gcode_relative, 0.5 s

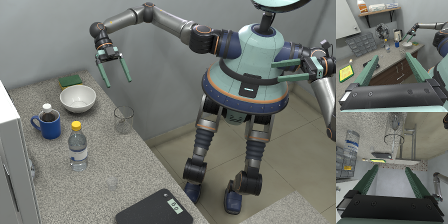R 296 -509 210, 62 58 -53, -68 73 0, 80. L 314 55 409, 23 -95 -22, -97 -22 -7, 80. Camera 1458 -169 1135, -75 -9 -66, -20 97 10

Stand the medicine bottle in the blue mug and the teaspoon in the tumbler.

M2
